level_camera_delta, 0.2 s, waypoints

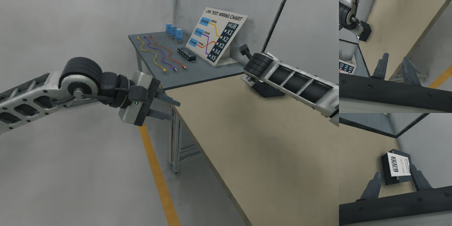R 364 269 542, 53 45 72, 56 -82 10, 60. L 6 247 287, 78 57 25, -40 77 -49, 31. Base. Head 10 42. Camera 393, 0 67 74, 100 0 0

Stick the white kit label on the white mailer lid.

R508506509500500500500 L500500500
